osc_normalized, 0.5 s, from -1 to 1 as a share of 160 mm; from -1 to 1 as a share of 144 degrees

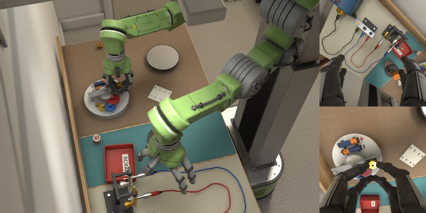R 502 -18 85, 1 9 -100, -99 13 0, 13, tips 18 -14 146, 18 15 146, -18 6 147, -18 -5 147. L 455 414 271, 0 0 -100, 60 -80 0, 126, tips 18 74 147, 18 -74 147, -18 -74 147, -18 74 147. Base. Camera 616 910 1347, -15 -54 -83, -97 26 1

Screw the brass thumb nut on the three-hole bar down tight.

[0.080, -0.076, -0.001, 0.000, 0.001, -0.424, 0.99, 0.000, 0.000, 0.000, 0.000, 0.000, 0.000, 0.000, 0.000, 0.000, 0.000, 0.000, 0.000, 0.000, 0.000, 0.000, 0.000, 0.000, 0.000, -1.00, 0.000, 0.000, 0.000, 0.000, 0.000, 0.000, 0.000, 0.000, 0.000, 0.000, 0.000, 0.000, 0.000, 0.000, 0.000]
